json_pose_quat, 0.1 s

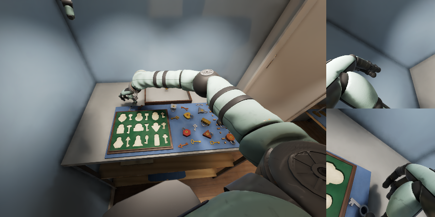R 620 -41 63, 0 0 -100, 68 73 0, 31, tips 13 8 93, 13 68 92, 5 37 62. L 479 27 515, 13 15 -98, -98 -10 -15, 81, tips 13 10 103, 18 -89 104, 3 -90 105. Base. Head -22 45. Camera 111 -31 563, 60 -27 -76, -38 -93 3
{"right": {"position": [0.620, -0.041, 0.063], "rotation": [0.002, -0.365, -0.931, 0.000], "gripper": 0.031, "thumb": [0.013, 0.008, 0.093], "index": [0.013, 0.068, 0.092], "middle": [0.005, 0.037, 0.062]}, "left": {"position": [0.479, 0.027, 0.515], "rotation": [0.098, -0.743, 0.662, 0.000], "gripper": 0.081, "thumb": [0.013, 0.010, 0.103], "index": [0.018, -0.089, 0.104], "middle": [0.003, -0.090, 0.105]}, "base": [0.000, 0.000, 0.000], "head": [-0.388, 0.780]}

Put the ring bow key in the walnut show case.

{"right": {"position": [0.620, -0.041, 0.049], "rotation": [-0.002, -0.381, -0.925, 0.000], "gripper": 0.019, "thumb": [0.014, 0.018, 0.090], "index": [0.014, 0.063, 0.092]}, "left": {"position": [0.479, 0.028, 0.515]}}
